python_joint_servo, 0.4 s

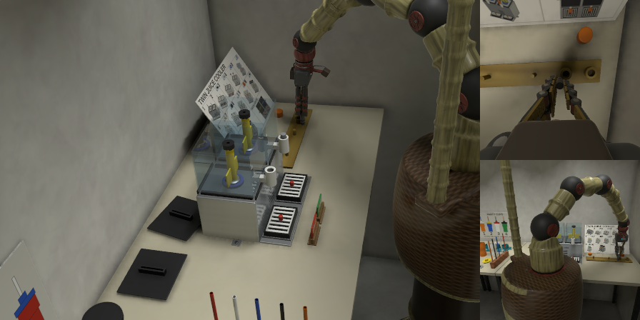R joints 4 46 28 61 4 41 -46, 758 -36 77, 6 4 -100, 63 -78 0, 15. Torso joints 341. Base. Camera -666 1104 1164, 70 -42 -58, -57 -82 -10
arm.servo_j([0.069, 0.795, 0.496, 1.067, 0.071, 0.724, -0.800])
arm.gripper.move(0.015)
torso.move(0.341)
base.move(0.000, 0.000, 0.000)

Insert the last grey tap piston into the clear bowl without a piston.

arm.servo_j([0.069, 0.789, 0.495, 1.071, 0.071, 0.728, -0.800])
arm.gripper.move(0.010)
